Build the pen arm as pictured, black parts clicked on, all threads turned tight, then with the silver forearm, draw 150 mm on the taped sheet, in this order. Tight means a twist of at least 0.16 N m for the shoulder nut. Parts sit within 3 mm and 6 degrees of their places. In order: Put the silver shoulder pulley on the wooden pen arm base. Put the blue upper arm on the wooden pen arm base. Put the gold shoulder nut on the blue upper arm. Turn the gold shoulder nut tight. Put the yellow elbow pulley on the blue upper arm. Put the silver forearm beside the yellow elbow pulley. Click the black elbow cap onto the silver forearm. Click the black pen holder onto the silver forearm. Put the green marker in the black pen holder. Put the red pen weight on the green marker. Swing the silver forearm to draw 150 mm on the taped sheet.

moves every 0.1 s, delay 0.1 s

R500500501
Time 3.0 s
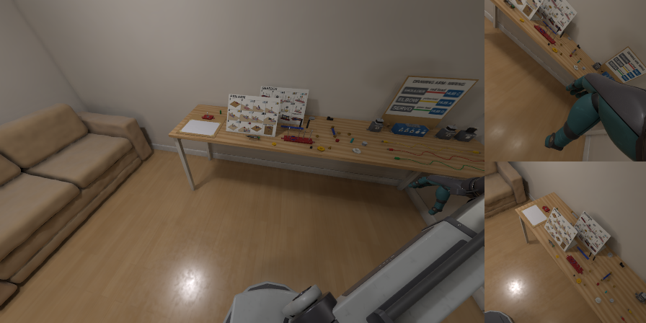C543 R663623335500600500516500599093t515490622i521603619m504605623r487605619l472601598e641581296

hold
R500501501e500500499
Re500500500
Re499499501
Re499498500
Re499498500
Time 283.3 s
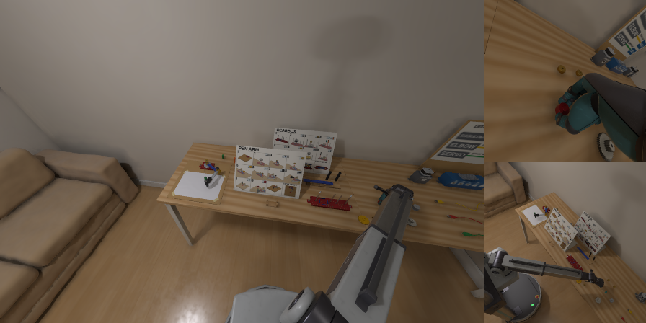C543 R712705387500600500576500565019t515530622i524563623m507565623r492529568l483530560e675649350

R489471492r500500496
R480466485
R472461479
R466460475501500500500t501511497i499495499m499494498r500500497l500501500
R463460472t501513496i499494499m499493498
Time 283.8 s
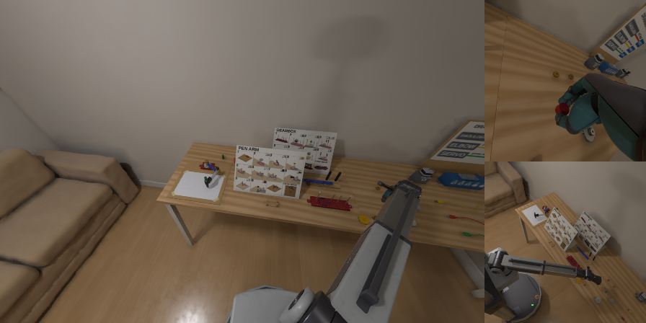C543 R701687379500600501576499565019t515530622i524563623m507565623r492528565l484530557e664633341

R462461471t502514495m499492497
R464464472500500501500i499493498
R467468475
R474475479t501513496
R481482486
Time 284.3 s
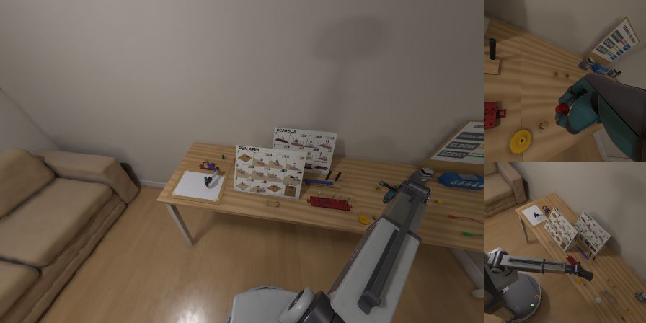C543 R684669365500600502576498565018t516531622i524563623m506564623r492528564l483531557e647618327

R489490492
Rt501511497i499495499m500494498
Rt500509497i499496499m500495498
R500500501
hold
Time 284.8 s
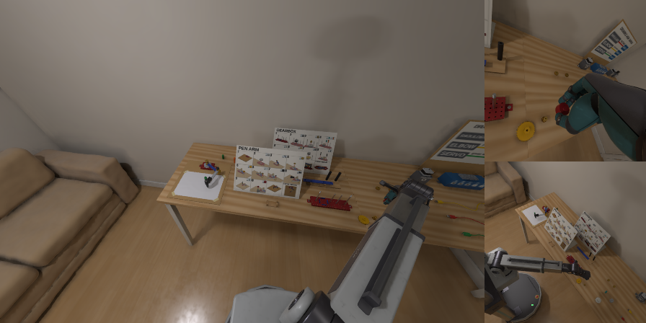C543 R681666362500600502576499565019t515530622i524563623m506565623r492528564l483531557e644616325

B500501500
B500505500
B501510500
B502515500
B502521500
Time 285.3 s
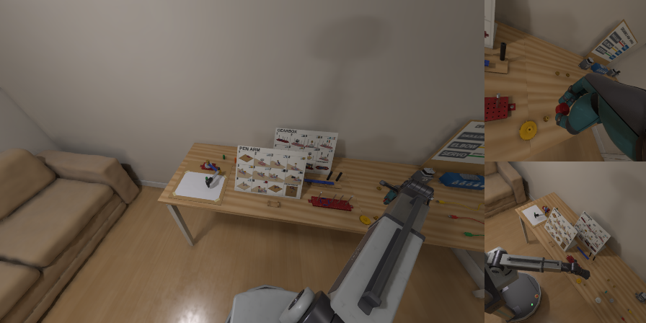C543 R676674362500600502576499565019t515530622i524563623m506565623r492528564l483531557e639624325

B503527500
B503532500
B504536501
B504541501
B504546500
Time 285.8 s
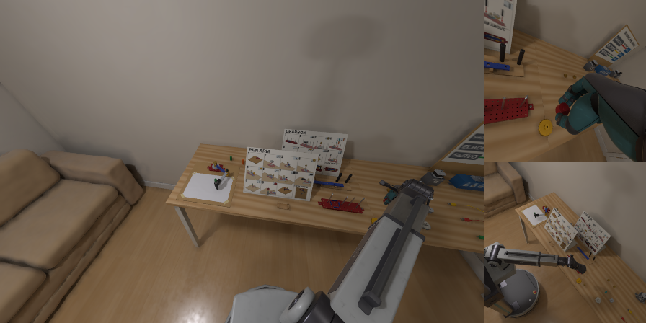C544 R676673362500600502576499565019t515530622i524563623m506565623r492528564l483531557e638622325

B505551500
R499499501 B506555500
B506558501
B506562501
B506565500
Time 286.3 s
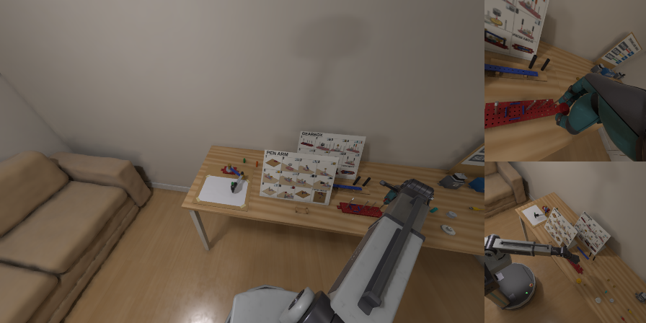C543 R676668365500600502576499566019t515530622i524563623m506565623r492528564l483531557e639617327

B507568500
B507571501
B507573501
B507574500
B508576500
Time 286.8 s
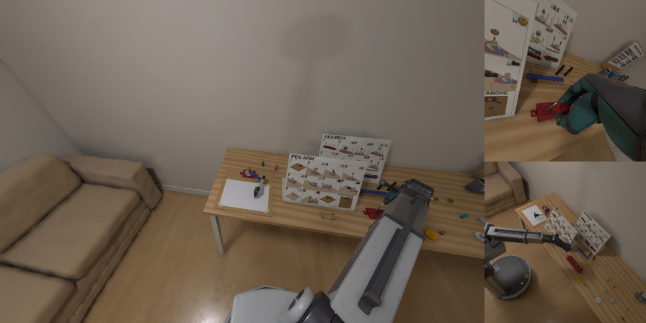C543 R675675369500600502576499565019t515530622i524563623m506565623r492528564l483531557e638624331

B508577501
B508578501
B507578501
B507578500
B508577500
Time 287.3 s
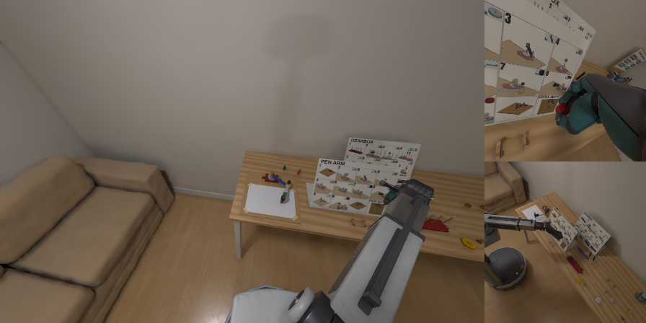C543 R669672368500600502576499565019t515530622i524563623m506565623r492528564l483531557e632621330

B508576501
B507575501
B507573500
B507571500
B507568501
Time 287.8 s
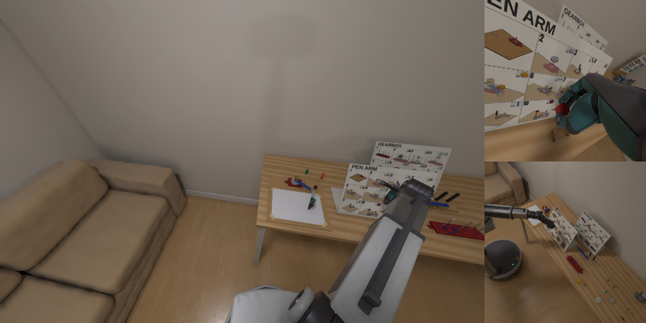C543 R673673367500600502576499565019t515530622i524563623m506565623r492528564l483531557e636622329

B506566501
B506563500
B506559500
B506555501
B505551501
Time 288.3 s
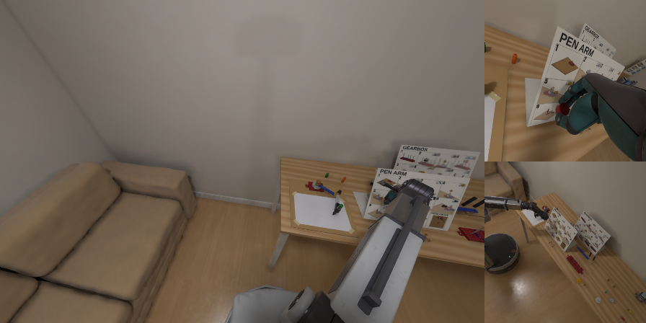C543 R673673364500600502576499565019t515530622i524563623m506565623r492528564l483531557e636623327

B505547500
B504542500
B503537500
B503532500
B503527500
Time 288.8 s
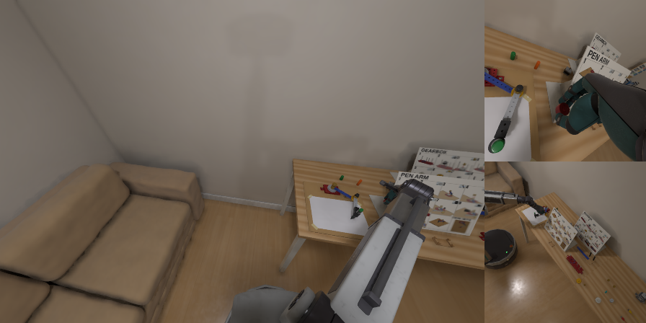C543 R681673363500600502576499565019t515530622i524563623m506565623r492528564l483531557e644622325

B502522500
B502517500
B501511500
B501505501
hold
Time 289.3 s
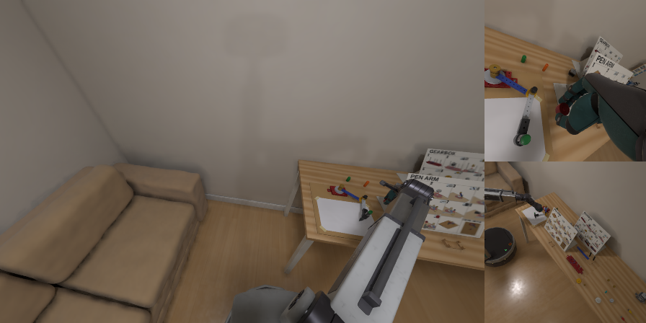C543 R677675361500600502576499566019t515530622i524563623m506565623r492528564l483531557e640624322

hold
hold
hold
R494500496
R488500490
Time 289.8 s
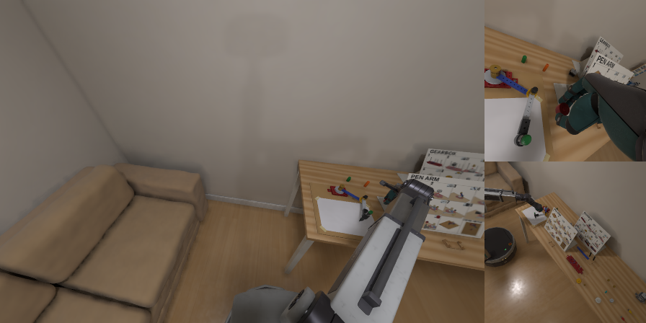C543 R677675360500600502576499565019t515530622i524563623m506565623r492528564l483531557e640624322

R479500483
R474502478501501500500
R473510478
R478517481
R487518490
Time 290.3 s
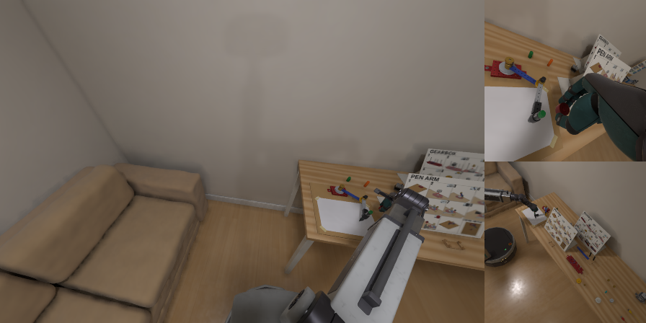C543 R665678350500600503576498565019t515530622i524563623m506565623r492528564l483531557e627628311

R495516496500501501500
R499510500
hold
hold
hold
hold
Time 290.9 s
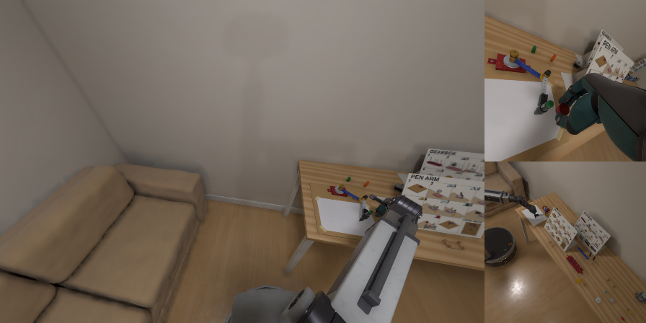C543 R664683348499600503577498564019t515530622i524563623m506565623r492528564l483531557e626631310

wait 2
R497501510
R494503517
R495506516t500509498i499495499m501495498
R497507510
R498505506
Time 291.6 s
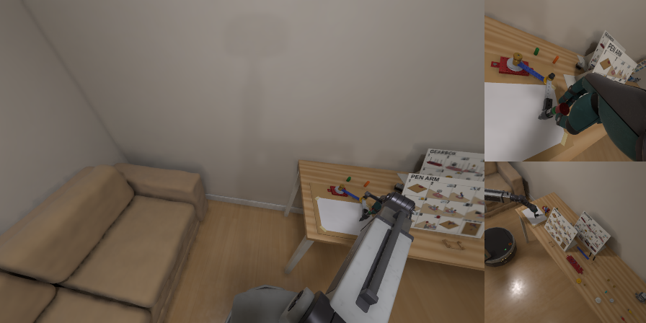C543 R662685354499600503577498564019t514530622i524562623m507565623r492528564l483531557e625633315

hold
R500500501
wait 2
R500502501t502510497
R501503501
R502503501500500501500
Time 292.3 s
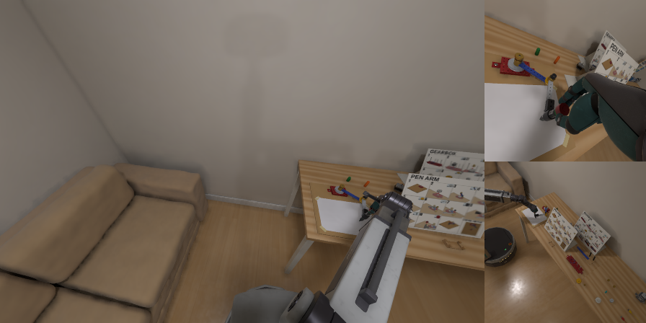C543 R662686354499600503577498564019t514530622i524562623m507565623r492528564l483531557e625634315

R503502501500499504500
R504502501500499507500
R505501501499500510500
R505501501499500513500
R504502501499499516500
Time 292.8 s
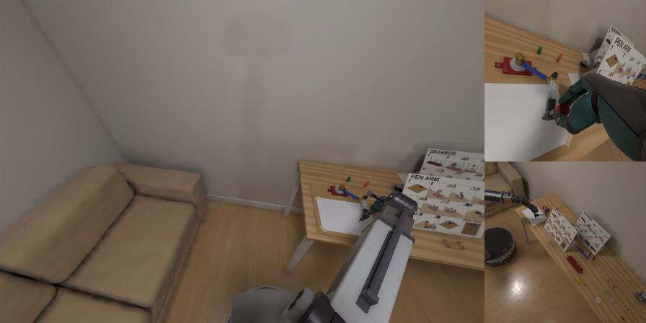C543 R663687354488599503576507564019t515530622i524562623m507565623r492528564l483531557e633633316

R503501501500499514500
R502501501500499509500t502512496i499494499m499494498
R500501501t502510497i499495499
R498502501500500499500m500495498
R497502501500501494500t501509497
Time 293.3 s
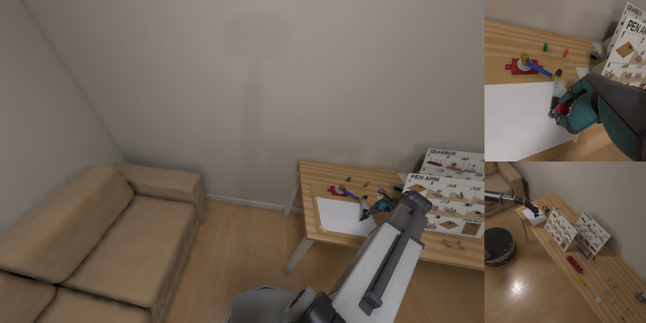C543 R663687354472596502573520565019t515530622i524563623m506565623r492528564l483531557e640632317

R496501501500501490500
R496501501500501486500
R496502500500501485500
R496503501500500486500
R497503501501500489500
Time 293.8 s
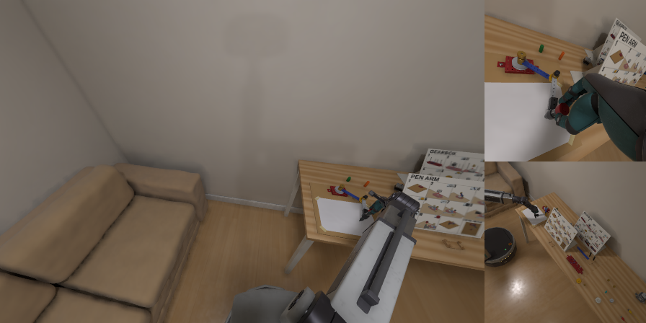C543 R662688354492600503576504564019t515530622i523562623m507565622r492528564l483531557e628635316

R498502501
R499501501500500498500
hold
hold
hold
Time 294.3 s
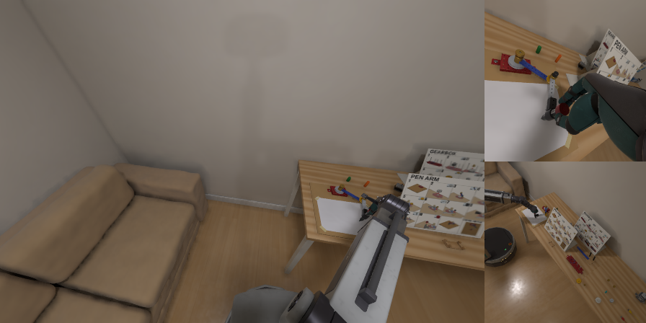C543 R662689354500600504576498564019t515530622i523562623m507565622r492528564l483531557e625636315

hold
hold
R500501500
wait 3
Rt500505499i500498500m500498500r500500499
Rt500501500i500501500m500501500r500500499l499500500
Rt500499500r499500500l500500499
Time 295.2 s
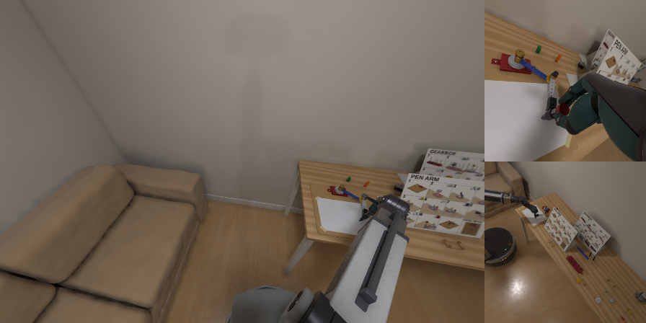C543 R662689354500600504576498564020t515529622i524563623m507565623r492528564l483531557e625636315

Rr499500500l501500500
Rt500499500i500501500m500501500r500500501l501500500
Rt500499500i500502500r501500500
Rt500495500i500506500m500505500r500500501l500500501
Rt500494500i500508500m500507500r500500504l500500506
Rm500505500r499502509l500500510
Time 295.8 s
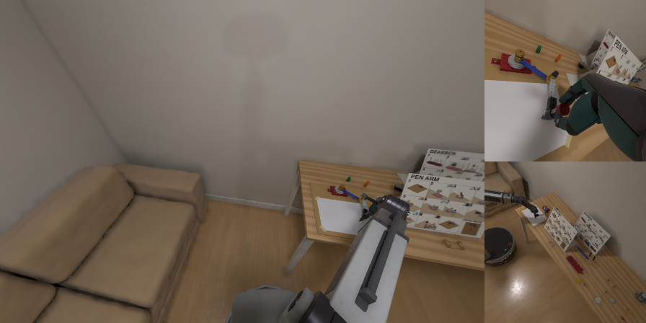C543 R662689354500600503576498564030t515524622i524569623m507570623r492528566l483531558e625636315

Rl500500506
Rm499501500r499501504l500500506
Rr500501503l500500504
R500498501r500501503l500500504
R500493501r500501503
R500490501l500501502
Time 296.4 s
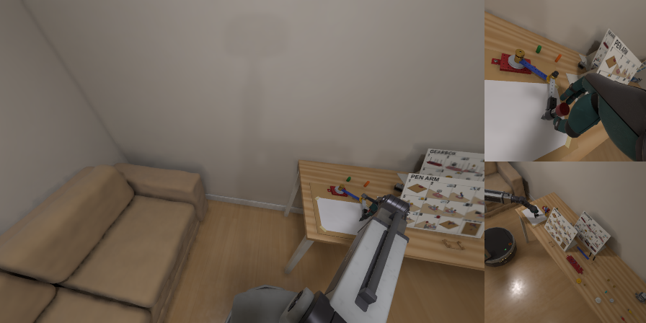C543 R662689354500600503576498564036t515522622i524573623m506573623r492531576l482531568e625636315

R500490501l500501502
R500493501
Rl500501502
R500499501
hold
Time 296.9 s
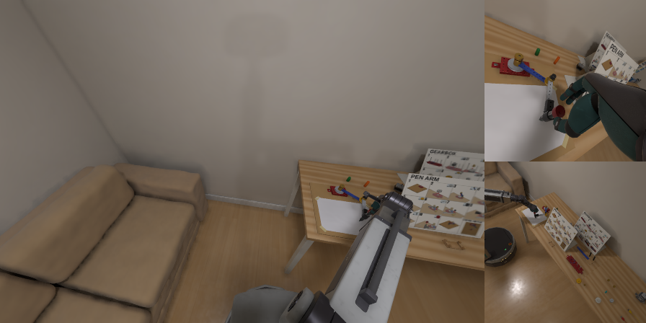C543 R662685354500600503576498564036t515522622i524573623m506573623r492531578l482532570e625633315

hold
hold
R501494501500505500500t500502500i500498500m500499500
R501487502500510500500t500503500i500497500
R502478504499517500500t500509498i500495499m500496499r500499498l501500499
R503473508499523501500t500501500i500499500m501500500r499500500l500501501
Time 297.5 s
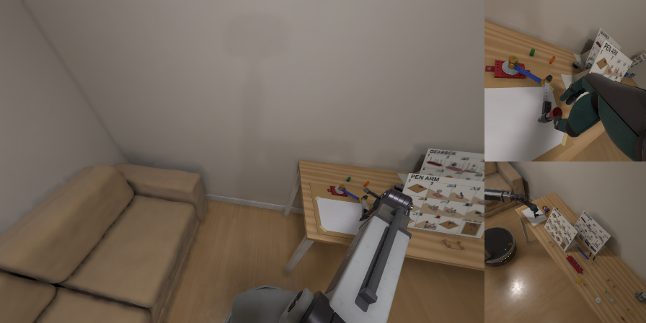C543 R662680355500600503584498554031t515525622i524570623m506572623r492531578l482532570e623629318

R507472518499528501500i500501500m500499500
R513477527499532501500
R517493534499533501500
R518510537499534501500r501500499
R515530531499534501500l501500500
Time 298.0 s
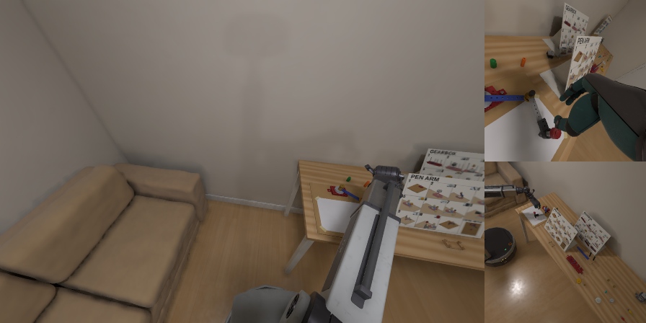C543 R669673368499600503600501501031t515524622i524571623m506571623r491531579l481532571e626623343

R510543522500533500500
R505549511501529500500
R502546505501524500500
R501536501500515500500
R500526501
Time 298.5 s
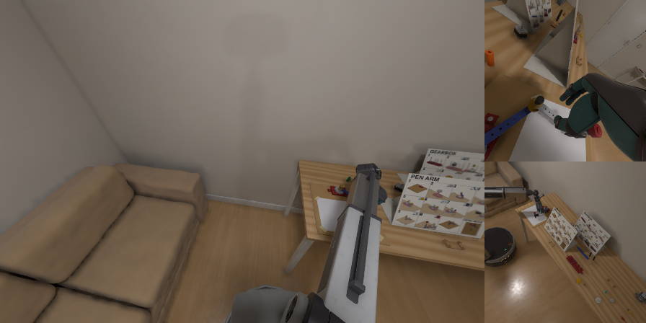C543 R672695373500600504590502456031t515524622i524571623m506571623r492532578l482532570e631641360

R499513500
R499505500
hold
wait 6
R500499501
hold
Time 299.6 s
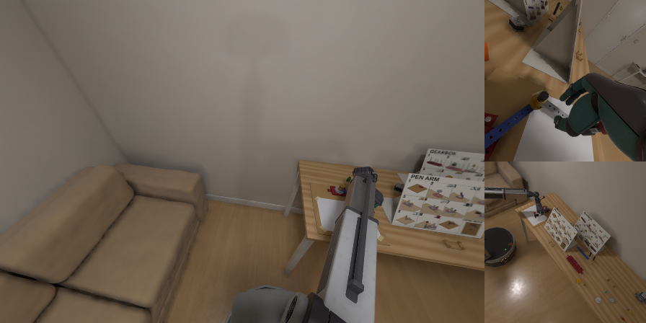C543 R671699373500600504589502455031t515524622i524571623m506571623r492532578l482532570e631644361

hold
hold
R501507501
R502514501
R502517501
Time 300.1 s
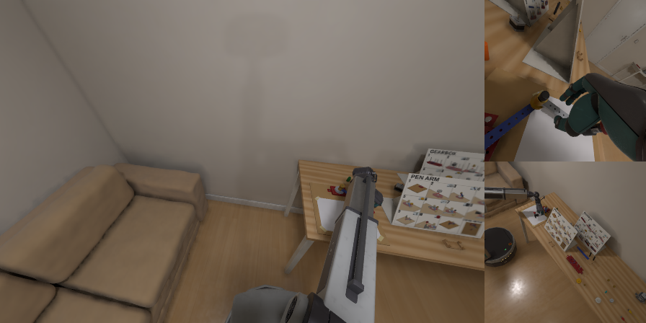C543 R672701374500600504589502455031t515524622i524571623m506571623r492532578l482532570e631646361

R501514500
R500509500
hold
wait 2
Rt500504500i500496500m500497500
Rt500505500i500494500m500496500
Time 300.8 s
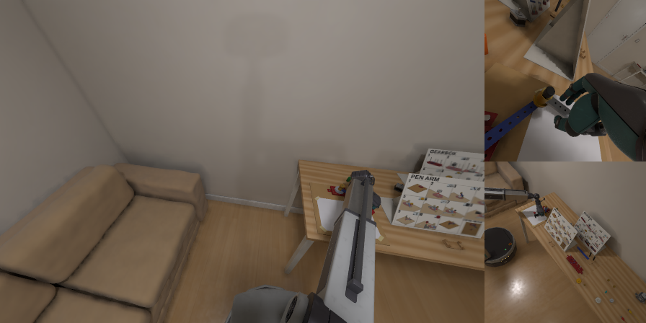C543 R672705373500600504589502455031t515524622i524571623m506571623r492532578l482532570e632650361

Rt500505500i500494500m500496500
Rt500505500i500494499m500496500
Rt500504500i500494499m500496500
Rt500504500m500496500
Rt500504500i500502500m500496500
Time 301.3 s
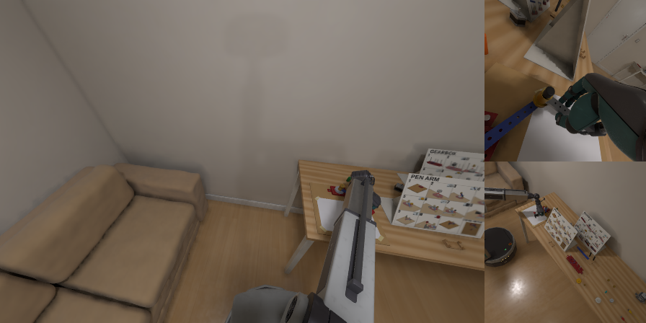C543 R672705373500600504589502455017t515531622i524562623m506565623r492532578l482532570e632650361

Rt500499500m500496501
Rm500496500
Rt500504498i500499500m500499499
Rt501510497i499496500m500498498r500499497l501500498
Rt501515495i499494499m500495497r500499496l501499496
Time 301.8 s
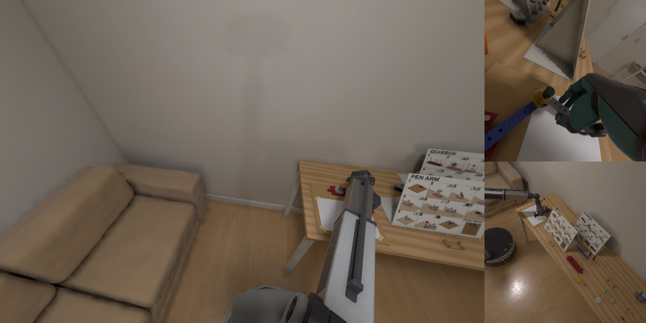C543 R672705373500600504589502455015t515532622i524563623m506562623r492532578l482532570e631650361

Ri499494499m500493497r500499496l502499496
Rr500499496l502499496
Rr500499496l501500496
Rr500499496l501499496
Rr500499496l501499496
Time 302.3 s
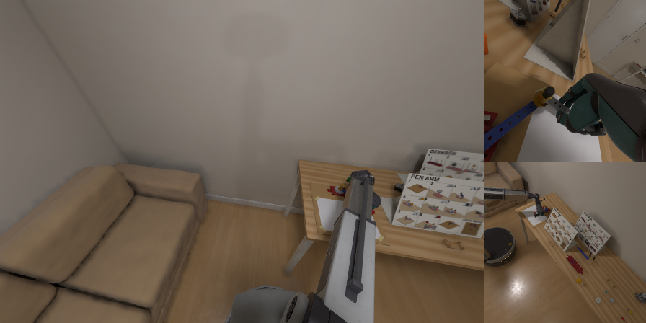C543 R672705373500600504589502455013t515534622i523562623m507562622r492530572l483531564e631650361

R500500502500501500500r500499496l501500496
R501500504500504500500r500499496l500500497
R502499507500507501500r500499496l500500498
R502499509500509501500r500499496l500500498
R501500510500511500500
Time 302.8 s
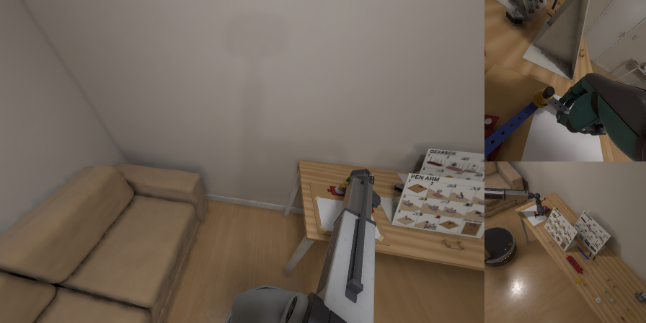C543 R672705375500600504586502449013t515534622i523562623m507562622r492528567l483530558e633650365

R500500510500513500500
R498499509499515500500r500501497
R496499507499516501500
R494500504500516501500
R493500501500516500500
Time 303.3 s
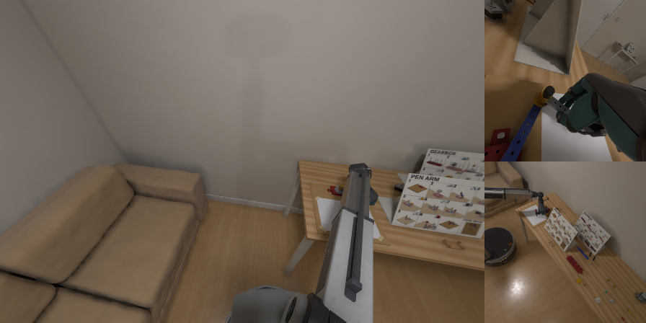C543 R672705379500600503570502429013t515534622i523562623m507562622r492529564l483531557e636650375

R491500499500516500500
R489500497499515500500
R487500495499514501500
R486500493500512501500
R485500492500510500500
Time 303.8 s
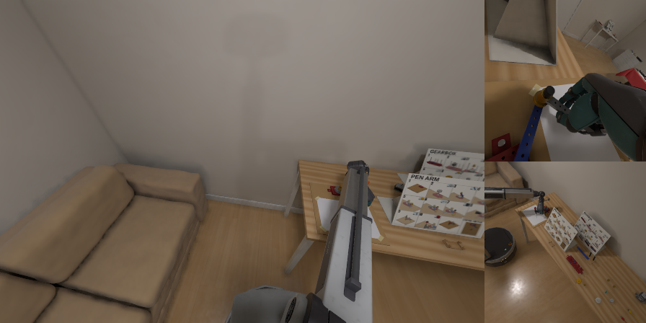C543 R666705377501600503549502413012t516534621i523562623m507562622r493529564l483531557e635650378

R485500490500507500500
R485500490500502500500
R486500490500498500500
R488500490500494500500
R491500490500490500500
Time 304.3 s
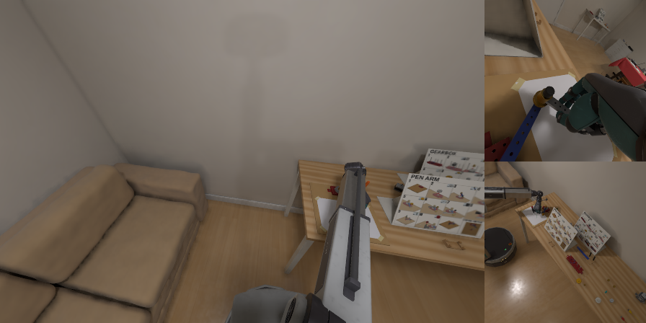C543 R659705372502600503544502410012t515534622i523561623m507562622r493529564l483531557e629650373

R496500492500487500500
R503500496500487500500
R509500500500489500500
R513500504500493500500
R515499508500498500500
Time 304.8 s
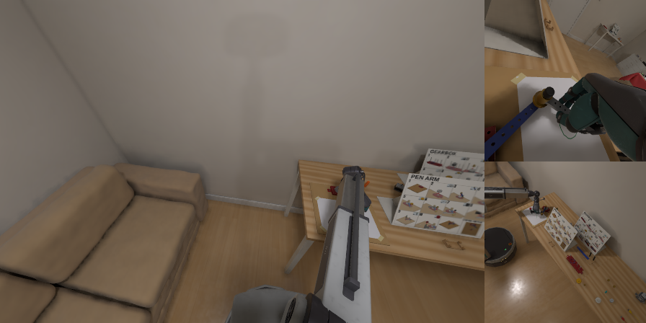C543 R659705370501600504561502421012t515534622i523561623m507562622r493529564l483531557e627650367

R514499511500503500500
R512500512500506500500
R509500512500507500500
R506499510500507500500
R503499507499506500500
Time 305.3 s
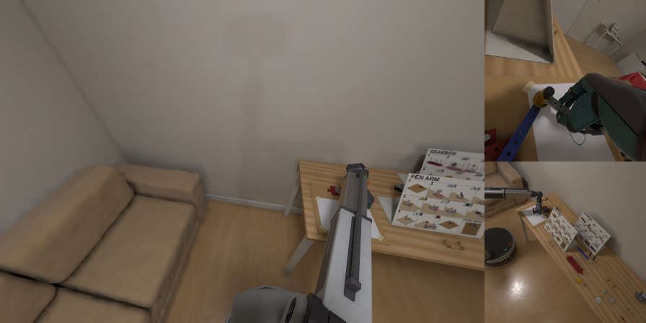C543 R665705375501600504556502417012t515534622i523561623m507562622r493529564l483531557e634650375

R502500505500505500500
hold
hold
hold
Rt501506498i500498499m500497499r500500499
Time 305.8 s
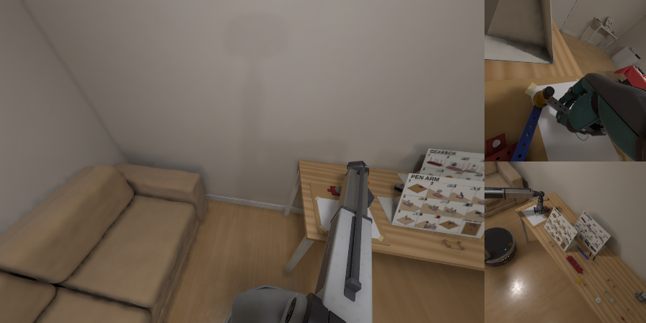C543 R666705377501600503551502414012t515534622i523561623m507562622r493529564l483531557e635650377

Rt499500500i500499500m500501500r500499500
Rt500499500i500501500r499500500
Rr500500499
Rt500499500i500501500m500501500r500501500
Rt500499500i500501500
Rt500495500i500505500m500505500l500500501
Rt500493500i500507500m500507500r499501504l500500506
Rm500505500r499501506l500500505
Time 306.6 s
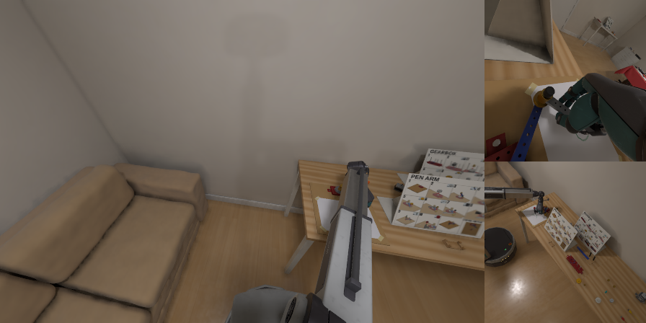C543 R666705377501600503551502414021t515530622i523566623m507566623r493529565l483531557e635650377

Ri500503500l499501509
Rr499501503l499501506
Rr500501503l500501504
R500495500r500501503l500501502
R500486500r500501503l501501502
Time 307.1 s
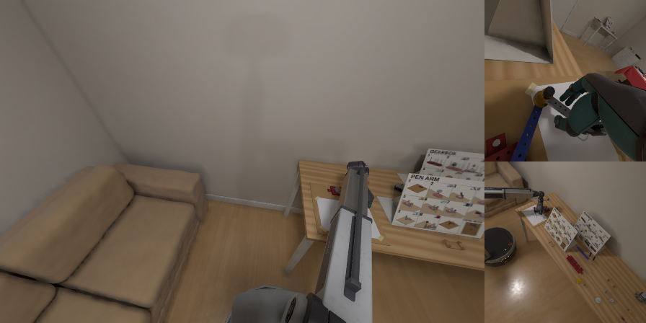C543 R666705377501600503551502414030t515525622i524570623m507570623r492531573l482531566e635649377

R500474500r499501503l500501502
R499462500l500501502
R499455500r500500502l500501502
R500452501
R497453497
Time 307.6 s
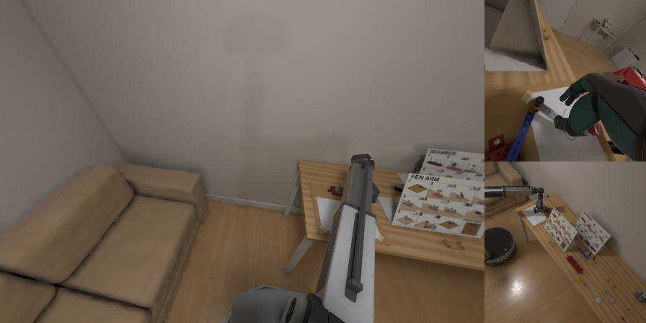C543 R666688377501600504551502414030t515525622i524570623m507570623r491532577l482533569e635632376

R490457490l500500502
R483466481
R477476475l500500501
R476485475
R481490480l501500501
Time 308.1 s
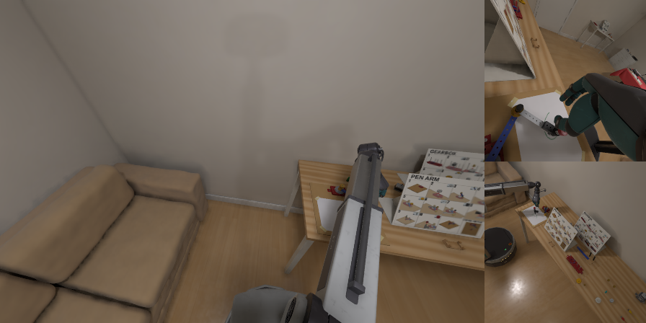C543 R658670368502600504551503414030t515525622i524570623m507570623r491532578l482533570e626618366

R489495488
R496498495499500501500
hold
hold
hold
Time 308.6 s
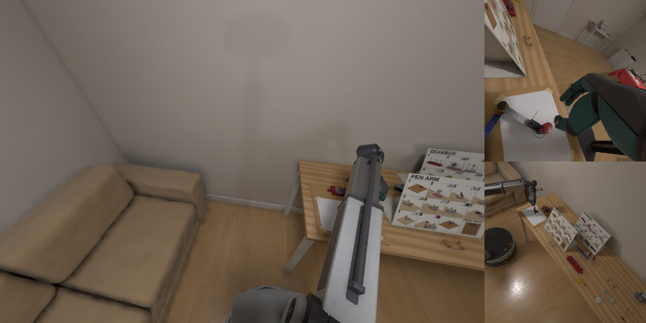C543 R654668364501600503551502414030t515525622i524570623m507570623r492532578l482532571e623617363

hold
hold
hold
hold
hold
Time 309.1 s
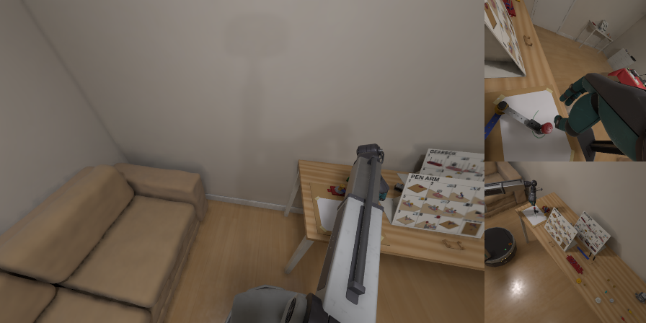C543 R654668364501600503551502414030t515525622i524570623m507570623r492532578l482532571e623617363

hold
hold
hold
hold
hold
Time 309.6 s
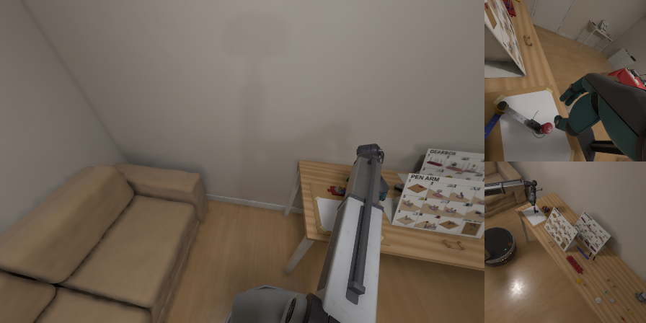C543 R654668364501600503551502414030t515525622i524570623m507570623r492532578l482532571e623617363

done
